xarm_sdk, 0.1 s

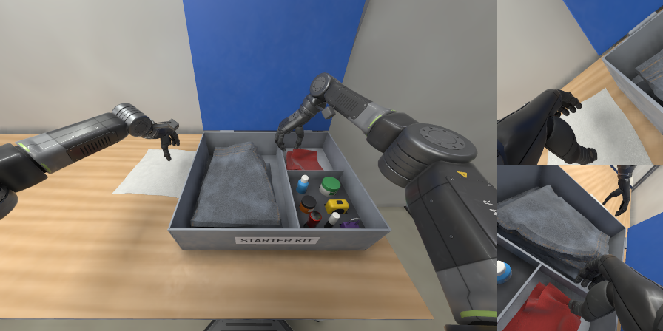R 635 -155 142, 0 -15 -99, 2 99 -15, 30, tips 15 24 125, 21 69 126, 4 69 125, -13 70 122, -28 72 109. L 657 309 108, 3 0 -100, -100 0 -3, 76, tips 15 -1 124, 21 -92 125, 4 -92 125, -13 -93 121, -27 -93 108. Base. Head 0 38. Camera 128 1 527, 72 0 -69, 0 -100 0
right.set_servo_cartesian([634.5, -155.5, 142.0, -171.4, 0.0, 179.1])
right.set_gripper_position(267)
right.move_thumb(14.9, 24.2, 124.7)
right.move_index(21.1, 69.3, 125.7)
right.move_middle(4.4, 69.3, 125.3)
right.move_ring(-12.7, 70.2, 121.9)
right.move_little(-27.8, 71.7, 108.9)
left.set_servo_cartesian([657.4, 309.1, 108.0, -178.5, -0.2, -90.0])
left.set_gripper_position(670)
left.move_thumb(14.6, -1.2, 124.2)
left.move_index(21.3, -91.9, 125.4)
left.move_middle(4.3, -91.9, 125.0)
left.move_ring(-13.0, -93.0, 121.4)
left.move_little(-27.1, -93.4, 107.6)
base.move(0.0, 0.0, 0.0)
head.move(0.1, 38.1)

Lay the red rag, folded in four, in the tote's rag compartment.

right.set_servo_cartesian([634.0, -155.7, 147.0, -171.5, -0.1, 179.0])
right.set_gripper_position(270)
right.move_thumb(15.1, 24.1, 124.8)
right.move_index(21.0, 69.5, 125.8)
right.move_middle(4.4, 69.0, 125.2)
right.move_little(-27.0, 71.5, 108.9)
left.set_servo_cartesian([657.3, 309.0, 107.5, -178.4, -0.2, -90.0])
left.set_gripper_position(673)
left.move_thumb(14.6, -1.0, 124.2)
left.move_index(21.2, -92.1, 125.3)
left.move_middle(4.3, -92.1, 125.0)
left.move_ring(-12.9, -93.2, 121.4)
left.move_little(-27.1, -93.6, 107.6)
head.move(0.2, 38.0)
